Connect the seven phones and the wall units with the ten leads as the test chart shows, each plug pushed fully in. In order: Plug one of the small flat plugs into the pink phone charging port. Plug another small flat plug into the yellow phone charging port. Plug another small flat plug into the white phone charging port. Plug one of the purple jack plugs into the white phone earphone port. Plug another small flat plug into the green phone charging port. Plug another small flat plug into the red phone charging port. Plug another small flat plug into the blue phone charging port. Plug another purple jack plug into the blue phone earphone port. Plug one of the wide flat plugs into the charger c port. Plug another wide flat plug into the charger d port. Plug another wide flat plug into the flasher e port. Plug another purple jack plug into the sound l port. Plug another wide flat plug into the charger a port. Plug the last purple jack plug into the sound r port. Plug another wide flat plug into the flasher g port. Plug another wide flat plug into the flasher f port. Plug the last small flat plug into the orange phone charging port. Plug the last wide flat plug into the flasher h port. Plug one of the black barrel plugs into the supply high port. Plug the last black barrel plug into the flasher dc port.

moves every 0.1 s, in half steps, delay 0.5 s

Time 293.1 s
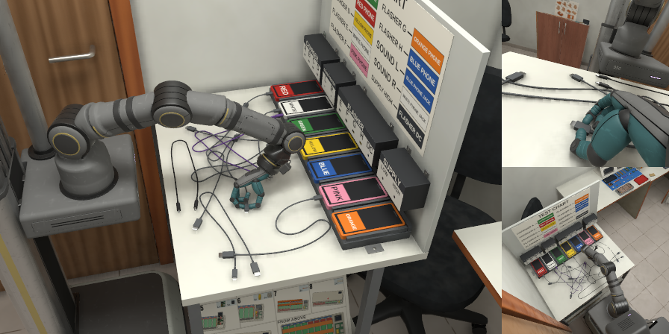C541 R495739487496587450400500508002t515527590i515548591m506536560e455665497

R500460500t501507497i501493496m500500498
R499458498
R499468498m500501498
hold
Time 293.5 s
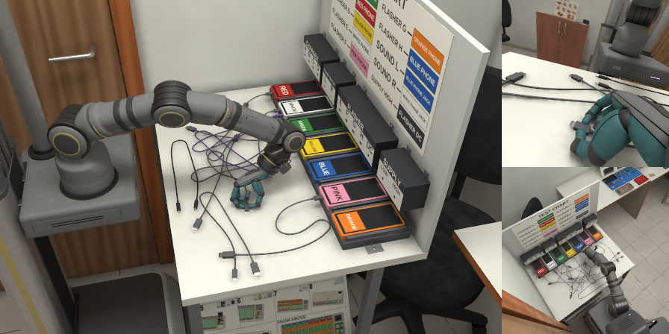C541 R495739487496587450400500507002t515528590i516548592m506537556e455664497

hold
hold
hold
hold
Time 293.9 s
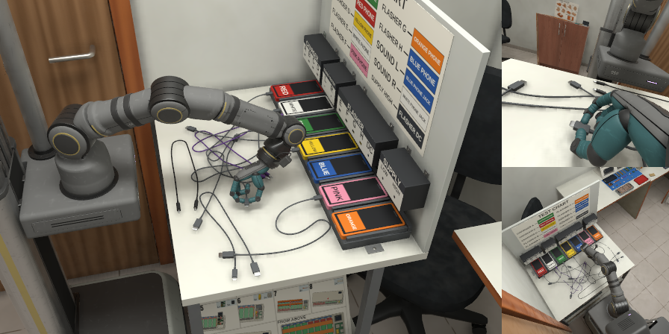C541 R495733487496587450400500507002t515528590i517548592m506537554e453661497

hold
hold
hold
R514498483500486500500
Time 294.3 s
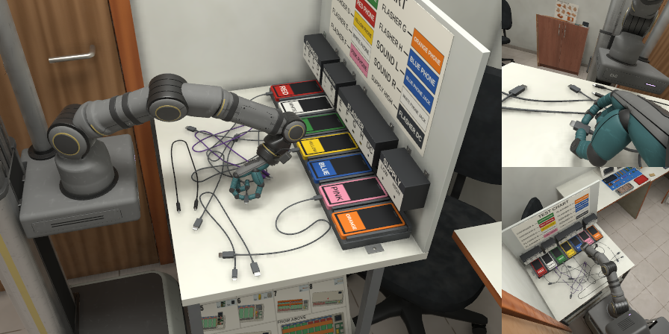C541 R495731487496587450400500507003t515527590i516548592m506538552e453660497

R527498467500470500500
R537498454500460500500
R539500448500458500500
R541498448500456500500
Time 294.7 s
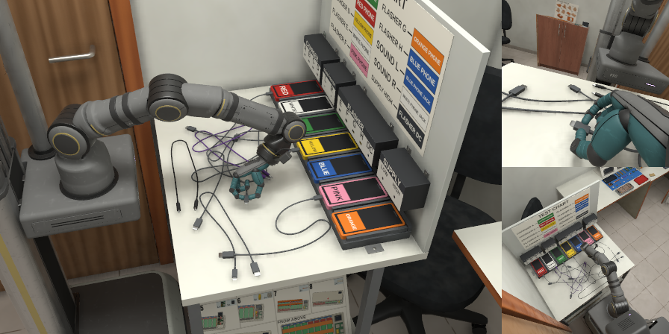C541 R495731487496587450400500507003t515527590i516548592m506538552e453660497

R541498448499456498500t501508496i500492495
R541498448499456498500t501507497i500493496
R537500449499458498500
R526500465498470501500
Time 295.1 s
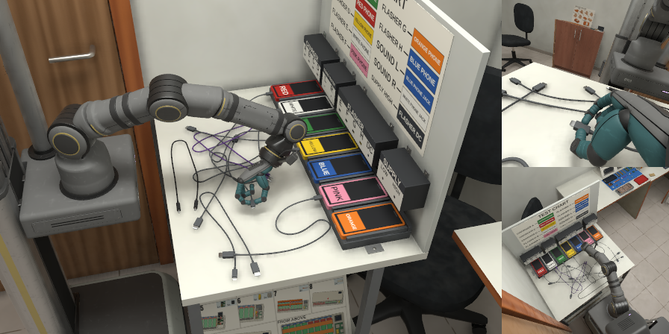C541 R499731482504587451400500491003t515527590i516548592m506538552e453660497

hold
R505498496500496500500
hold
hold
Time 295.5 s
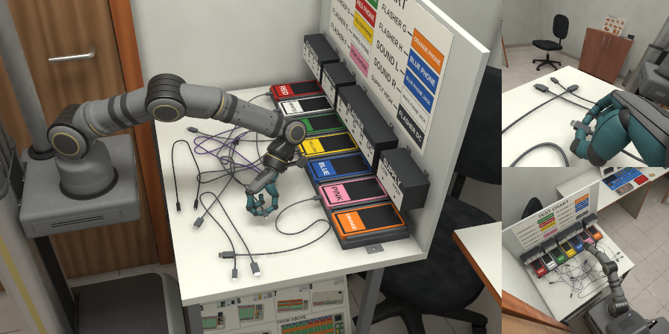C541 R508731472519587454407500463003t515527590i515548592m506538552e452659495

hold
hold
R501486508500488500500
R506472519500476500500
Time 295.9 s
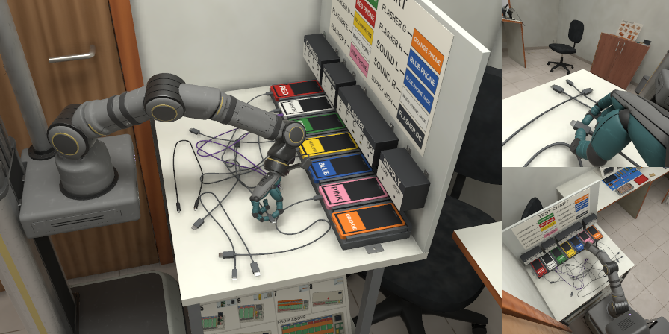C541 R509731469522587455410500456003t516527590i515548592m506538552e452658494

R509458535500460500500
R510454548501450502500
R509454557501444502500
R507460562501442502500t501508496
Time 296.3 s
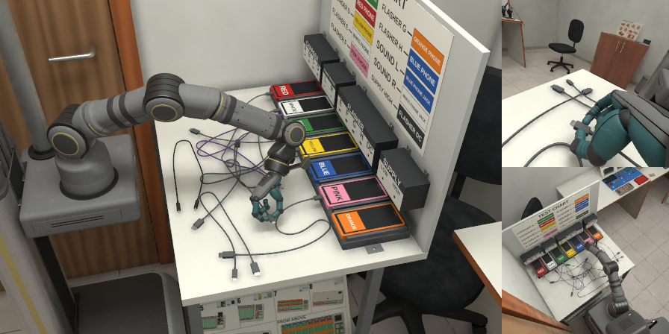C541 R509730470522587455411500455003t516527590i515548592m506538552e452658494

R506470565499442503500t501510496i502491495
R507478567499442503500t501511494i502489493
R510486570499442503500t501513493i502488492
R514494568501444502500t502514492i502486491
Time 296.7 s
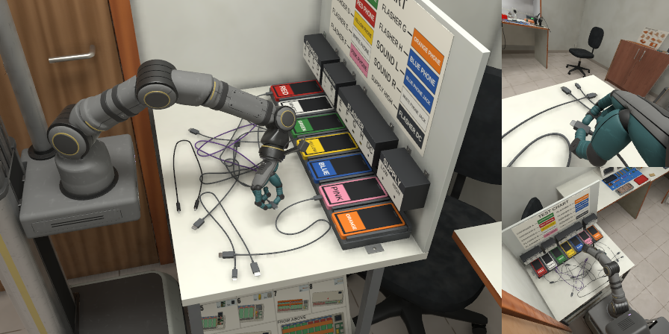C541 R511723477533587463426499433003t516527590i515548592m506538552e446648497

R518504566501442502500t501510495i500490494
R523514564501442502500t501508496i500492495
R531522561498442501500t500507497i501493496
R539532555498444501500
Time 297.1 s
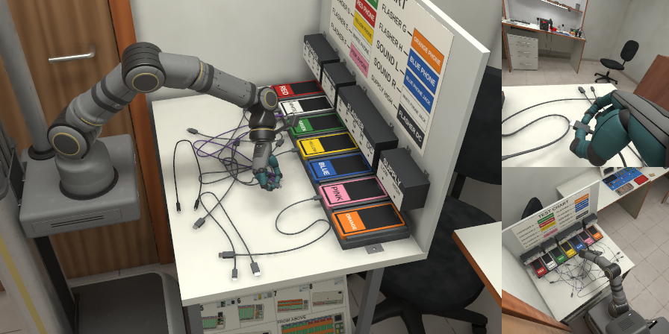C541 R513719488542587474450498413002t516528590i518547592m506538552e442642499

R550544550498450501500t501509496i502492495
R558552545500458500500t501511495i502490494
R558552534500472500500t501512494i502489493
R551544522t501514493i502487492
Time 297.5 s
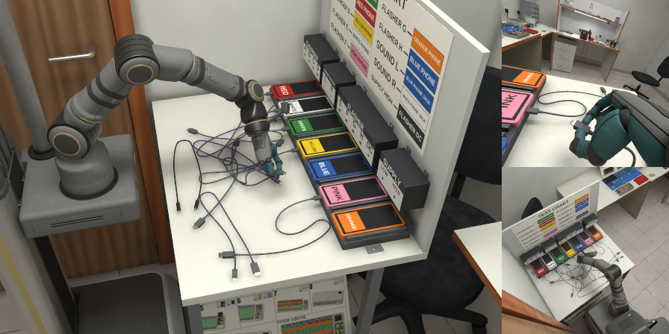C541 R517720500547588490483498402003t516527590i516547591m506538552e438638501

R533528510t501515492i501486490
Rt502516491i502485490
Rt501512494i502489493
R502500499t500507496i501493496
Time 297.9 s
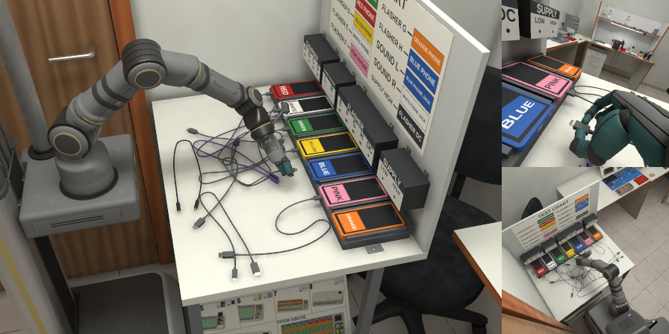C541 R526729510547588503513497401002t516528590i517547592m506538552e443644503

hold
hold
Rt500507497
hold
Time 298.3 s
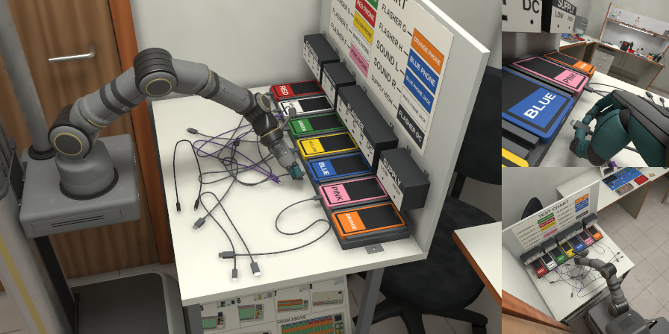C541 R531732511547588504515497401002t516528591i515547591m506538552e446648503

hold
R502500499499494498500
R506500499497488497500
R509500501494484496500
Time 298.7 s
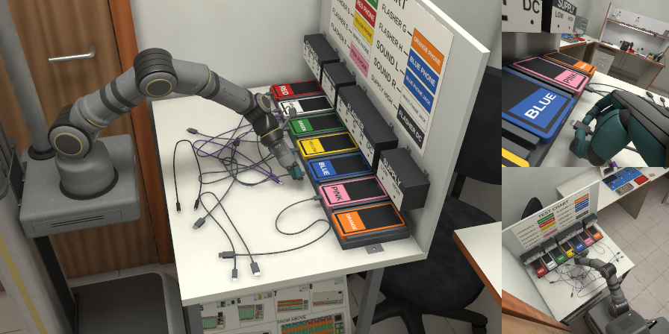C541 R531732511547588504515497401003t516527590i515547591m506538552e446648504

R510500502492484497500
R508498503
R504498500497494497500
R502500499499498498500
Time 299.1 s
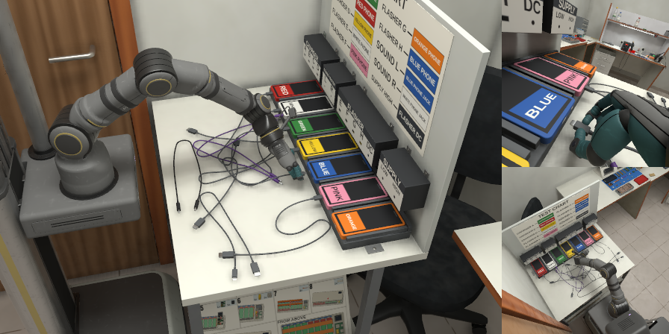C541 R531732511548588505517496402003t516527590i515547591m506538552e446648503

hold
hold
hold
hold
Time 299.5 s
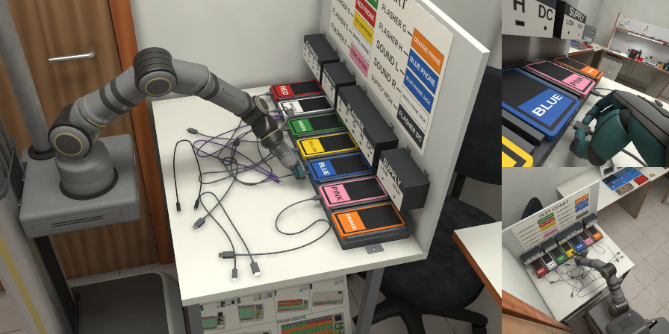C541 R533732512549587505525492404003t516527590i515547591m506538552e446648504

R501498497
hold
hold
hold
hold
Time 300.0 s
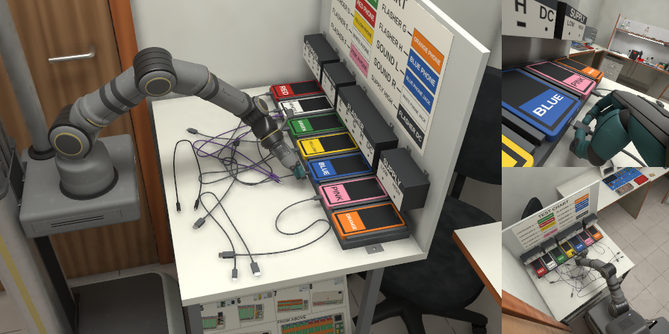C541 R533733512549587506525492404003t516527590i515547591m506538552e446648504

hold
hold
hold
hold
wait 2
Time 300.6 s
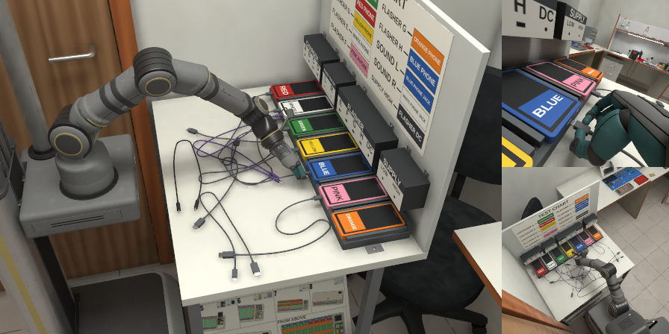C541 R533732512549587506525492404003t516527590i515547591m506538552e446648504

R502500499503500501500
R504500500
R507500501
R507498501497500499500
R505498502492500497500
R504500500485500496500t500508496
R505500502481500495500
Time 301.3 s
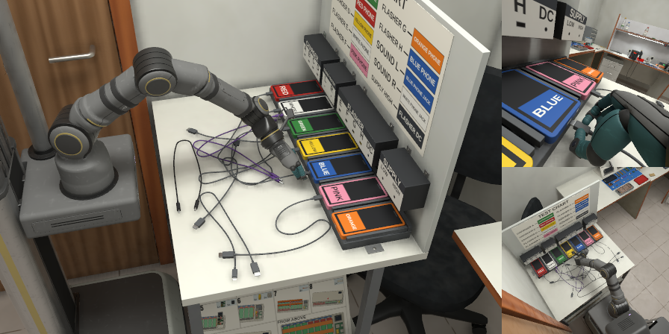C541 R533732512549587506525492404003t516527590i515547591m506538552e446648503

R503500503483500496500t501510495i502491494
R505500502496500500500t501511494i502489493
R504500500510500502500t502513493i503488492
R504500500522500506500t501514492i502486491
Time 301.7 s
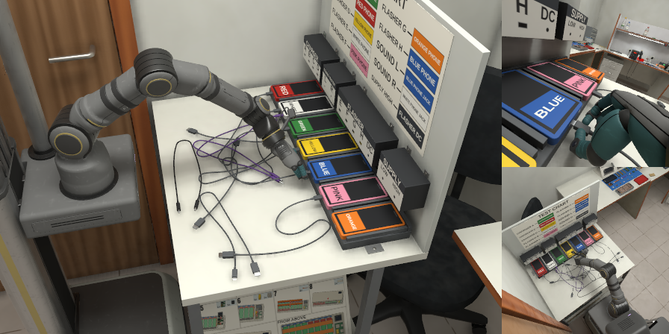C541 R534732512549587505525491404003t516527590i515547591m506538552e447648504

R504500500529500507500t502516492i502485490
R504502498529500507500
R504502498524500505500
R503502501510500502500
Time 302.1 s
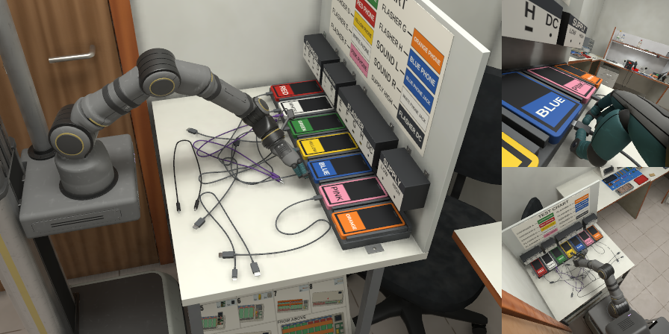C541 R534732512551586498525483405003t515527590i517548591m506538552e448650506

R503500501496500500500
R503500501486500497500
R503500503483500496500
hold
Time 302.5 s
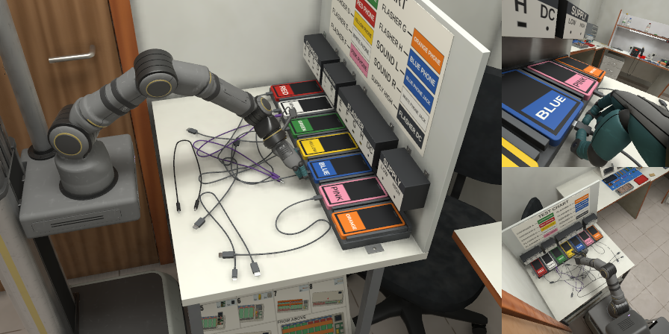C541 R534732512548587510525497403003t514527590i516548591m506538552e447648503

hold
hold
hold
hold
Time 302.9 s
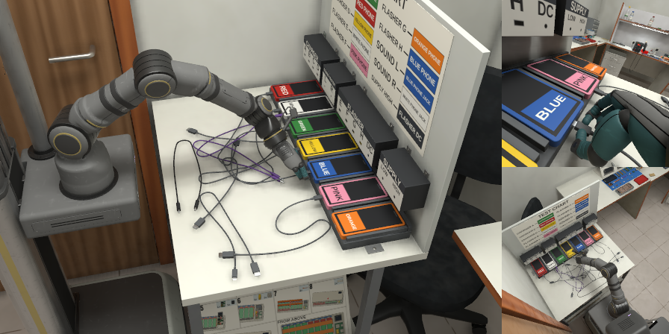C541 R534732512548587510525498403003t514527590i516548591m506538552e446648502

Rt503518490i504483488
Rt504521488i505481486
R505500502t504522487i505480485
R508500503
R510500502t504522486
R511500504
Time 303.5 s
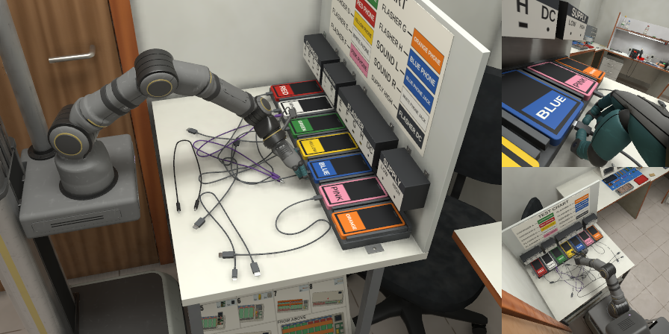C541 R534733512549587506525493403003t515528590i515548591m506538552e447649504

R512500503
R512500503
hold
hold
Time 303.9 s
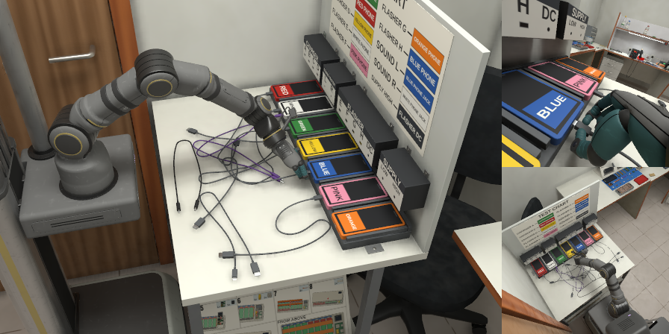C541 R534733512549587506525493403002t515528591i515547592m506538552e447649504

hold
R506498499
R507498497
hold
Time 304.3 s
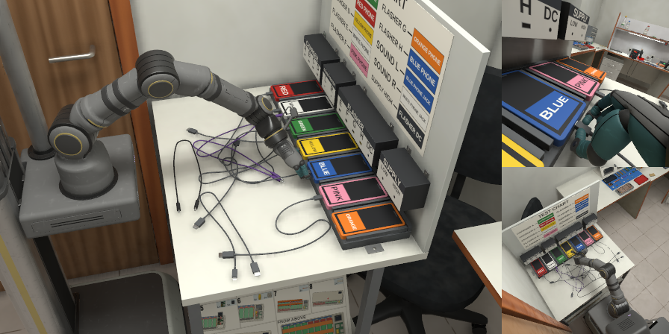C541 R535733513549587506525493403002t515528591i515547592m506538552e448650504

hold
hold
hold
hold
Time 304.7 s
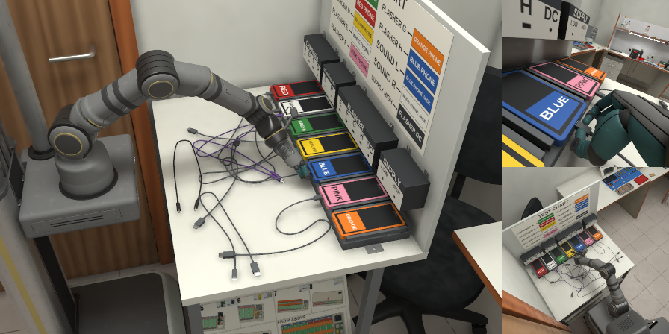C541 R535733513549587506525493403002t515528591i515547592m506538552e448650504

R504500498t502517491i503485490
R502500499t501505498i501495498
R502500499500500500500t500499500i500501500
R500500500t500498500
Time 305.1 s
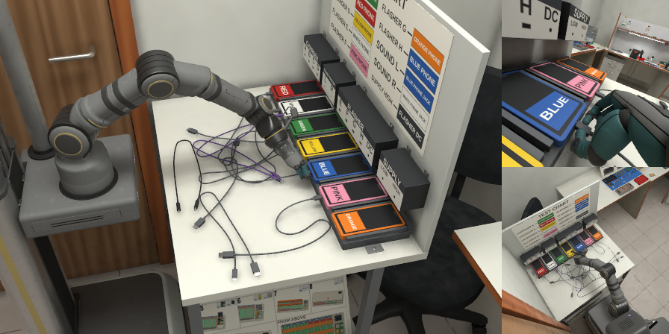C541 R535732512549587506525493403002t515528591i515547592m506538552e447649504

R493500499t500498500i499502500
R486502497t500497500i499502500
R476502495t500495500i499507500m500499502
R473502494t499497500m500499505
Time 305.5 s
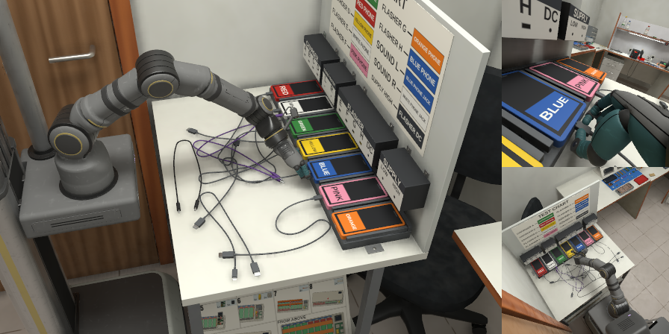C541 R535732512549587506525493403002t515528591i516547592m506538552e447649504

R481502495t499500500i500504500m500500506
R489500496m500500505
Rm500500505
hold
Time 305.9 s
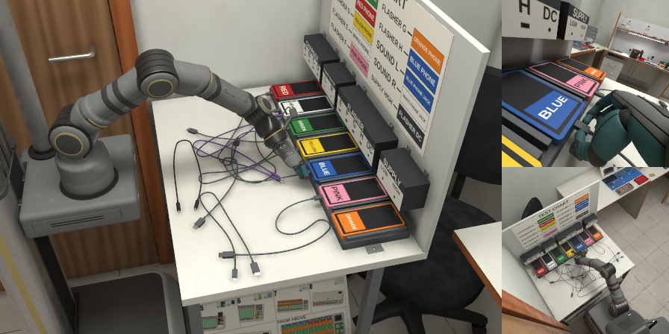C541 R534733512549587506525493403006t515525591i515550592m506538552e447649504

R500500500
hold
hold
R501500502
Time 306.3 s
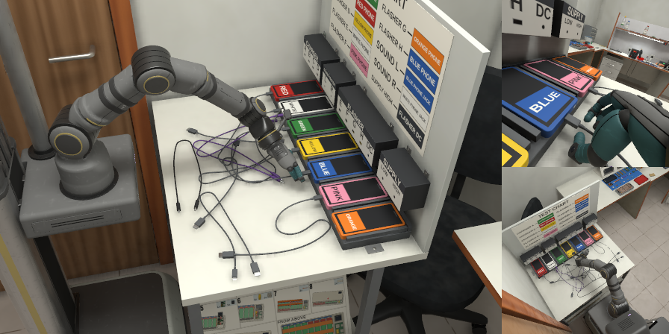C541 R531733512549587506525493404011t514523591i515555592m506537558e445647504

hold
hold
hold
hold
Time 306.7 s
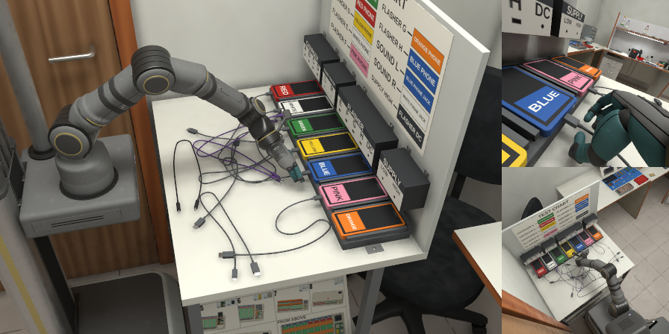C541 R531733512549587506525493403010t514523591i515555592m506537562e445646504

hold
hold
hold
hold
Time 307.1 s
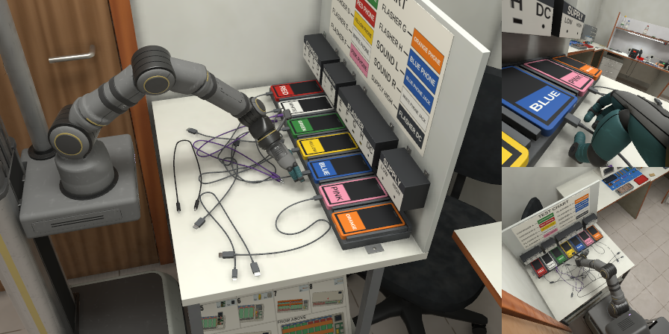C541 R531733512549587506525493403010t514523591i515555592m506537562e445647504

hold
R497488499t500499500i499501500
R495474498
R483460496
R473452494500502500500t500499500
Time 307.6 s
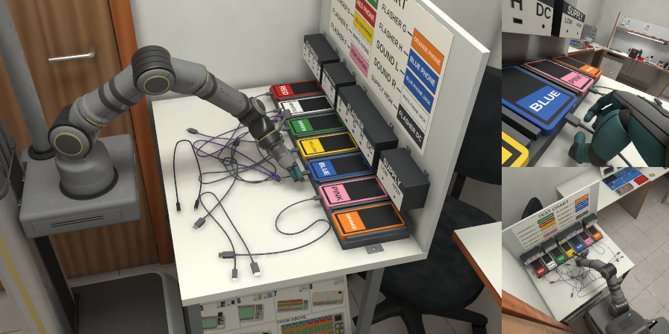C541 R531733512549587506525493403010t514523591i515555592m506537562e445647504

R463440496500510504500
R460428502501522506500
R452418514503538512500
R441418525504552515500
R434440539507558517500
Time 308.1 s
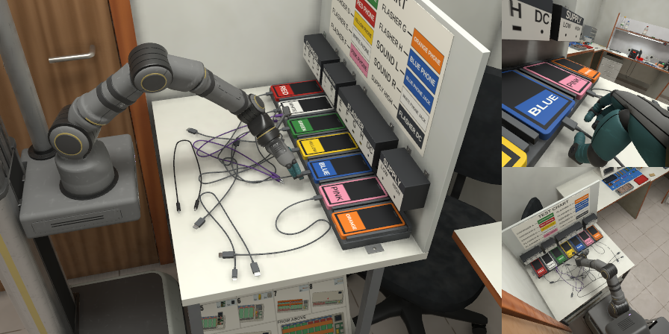C541 R530730512549587506525493403011t514523591i514556592m506537562e443644503

R434474550508562518500
R438524553510562518500
R443562550510558518500
R454578539507542512500
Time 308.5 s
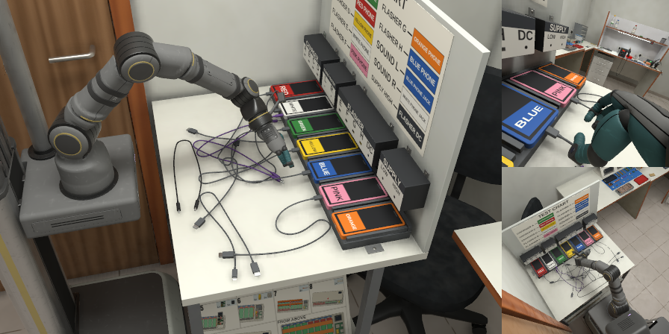C541 R523718512547588501514494401012t514522591i514556592m506537562e437638504

R468574527
R481548512
hold
R498506501
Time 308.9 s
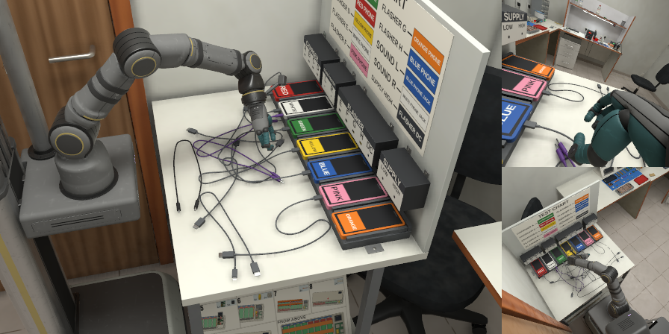C541 R511712519537592491479499402012t514522591i514556592m506537562e438639508

hold
hold
hold
hold
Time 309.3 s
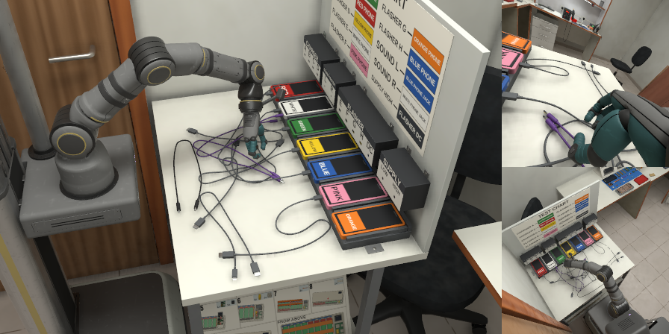C541 R505724525530595488462500408012t514522591i514556592m506537562e444646512

hold
Ri502497501
hold
Ri502496501
Ri501496501
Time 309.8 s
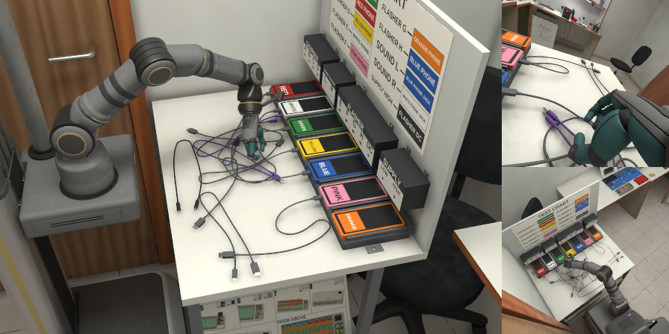C541 R504725525530595488462500408012t514522591i514556592m506537562e444646512

Ri501496501
Ri501496501
Ri501496501
Ri501496501
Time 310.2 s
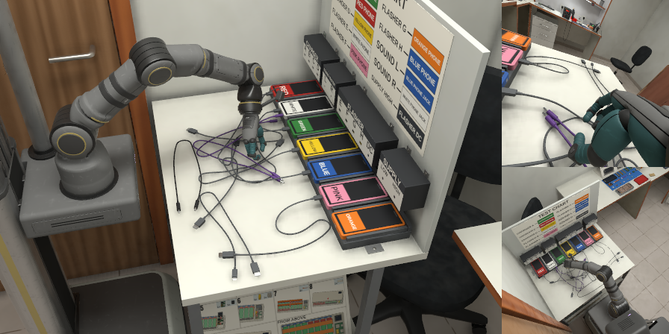C541 R504725525530595488462500408010t514522591i516553593m506537562e444646512

Ri500496501
Ri500496500
Ri500496500
Ri500496500
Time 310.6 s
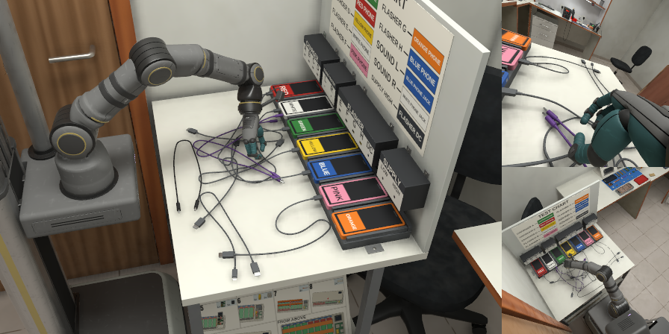C541 R504725525530595488462500408008t514522591i517549594m506537562e444646512

Ri500496500
Ri499496500
hold
Ri500499501
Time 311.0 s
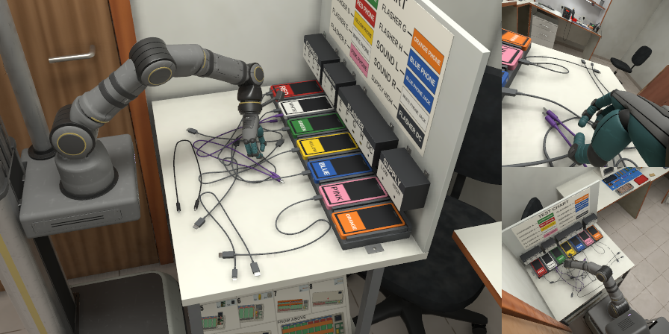C541 R504725525530595488462500408006t514522591i518544595m506537562e444646512

R500498496i500501502
hold
Ri500501502
R500500500i500501502
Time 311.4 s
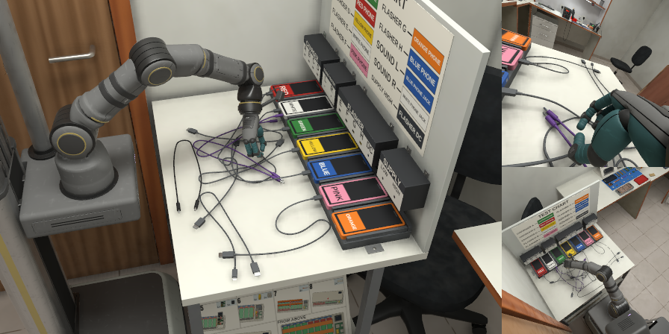C541 R504725525530595488462500408003t514522591i517539596m506537562e444646512

R500500500i500502502
Ri500502502
Ri500503502
R500508500
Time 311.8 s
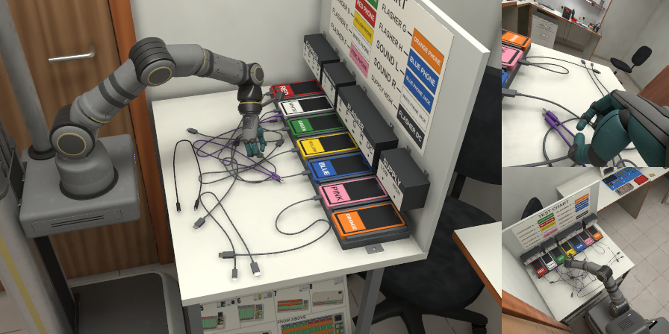C541 R504725524530595488462500408004t514522591i517540598m506537562e444646512

R498522501i500502502
R497534503i500502502
R497538503
R497534503i500503502
R498528501
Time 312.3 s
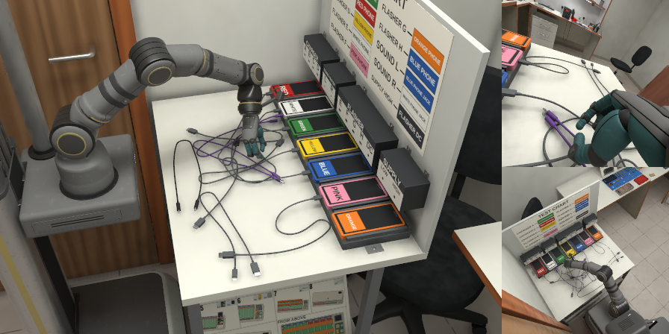C541 R504725525530595488462500408005t514522591i517543601m506537562e444646512

R500522500i500503502
R502518499
R506514498
R514508496
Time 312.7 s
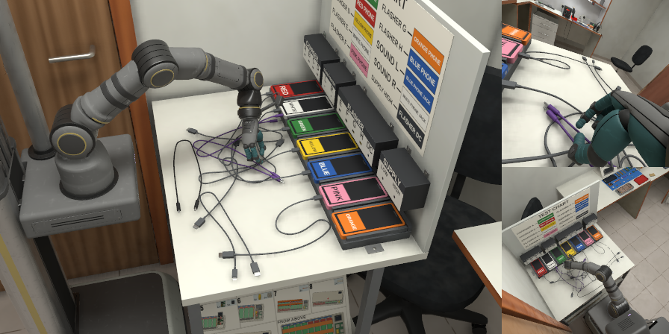C541 R504731525530595488462500408007t514522591i517546603m506537562e446648513

R522502495
R525498493
R524498494
R524498494
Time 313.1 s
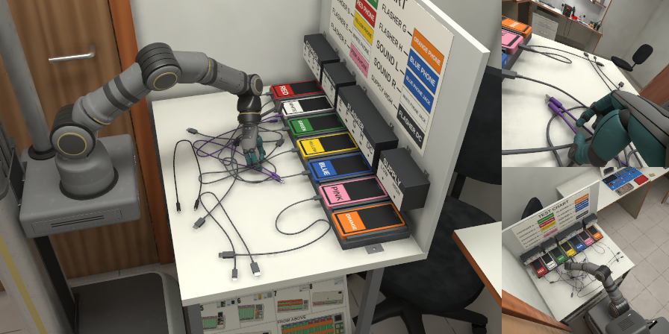C541 R504734525530595488462500408008t514522591i517549605m506537562e447650513

R524498496
R525500498
R524498501
R524498501
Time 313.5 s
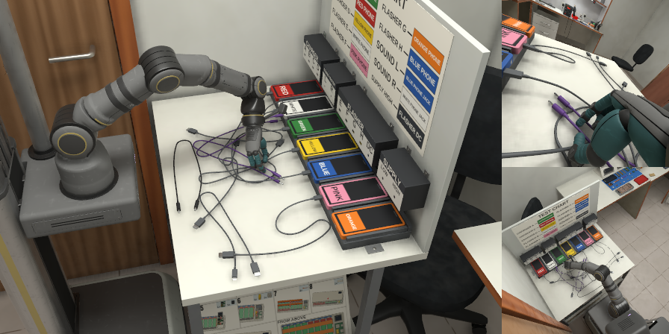C541 R507735525530595488462500408009t514522591i517549605m506537562e448652513

R522500501
R522500501
R517496499
R511488500
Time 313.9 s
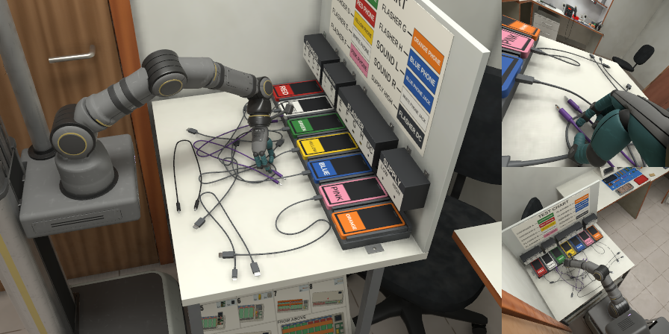C541 R511735524530595488462500408009t514522591i517549605m506537562e450655514

R506478498
R502470499
R499472498
hold
